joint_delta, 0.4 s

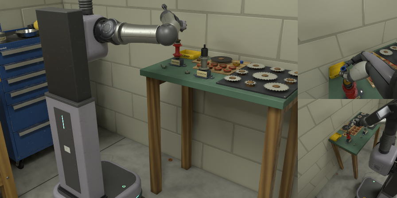R joints 148 89 39 131 -129 -45 124, 510 -209 1072, 54 66 -52, 75 -66 -5, 5, tips 14 27 104, 13 51 105, 5 38 52, -8 36 46. Torso joints 748. Base. Camera -960 -1235 1390, 70 60 -38, 64 -77 -3

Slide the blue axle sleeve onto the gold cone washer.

R494501494503480505510495t501511497i502490496m500500500r500500500 B500500500
